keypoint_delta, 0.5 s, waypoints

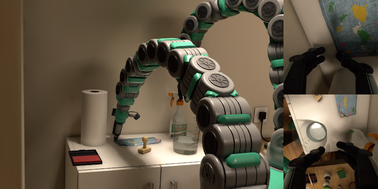R 202 271 1525, 0 100 0, -23 0 97, 26, tips 0 -22 146, 12 21 147, -12 21 147. L -95 469 1588, -19 93 33, -1 33 -94, 24, tips 0 20 145, 12 -21 147, -12 -21 146. Camera 492, 1 17 99, 100 -5 0

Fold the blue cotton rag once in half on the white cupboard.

R500500500501500495499500504t500500500i500500500m500500500 L500498493500502496500499504t500503501i500500500m500500500
